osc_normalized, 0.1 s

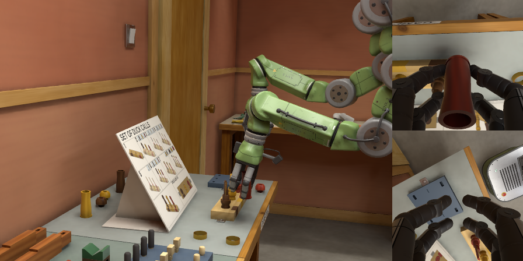R 448 -293 1007, 0 0 -100, -91 42 0, 14, tips 18 -15 147, 18 15 147, -18 15 147, -18 -15 147. L 432 136 916, 23 -3 -97, 7 100 -1, 26, tips 19 20 147, 18 -21 147, -18 -6 142, -18 7 142. Base. Camera 204 1490 1301, 26 -95 -15, -96 -26 3

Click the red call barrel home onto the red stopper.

[0.000, 0.000, 0.000, 0.000, 0.000, 0.000, 0.78, 0.000, 0.000, 0.000, 0.000, 0.000, 0.000, 0.000, 0.000, 0.000, 0.000, 0.000, 0.000, 0.021, -0.134, 0.054, -0.003, -0.004, -0.070, 0.83, 0.000, -0.010, -0.006, 0.000, 0.013, -0.006, 0.000, 0.013, -0.005, 0.000, -0.012, -0.005, 0.000, 0.000, 0.000]
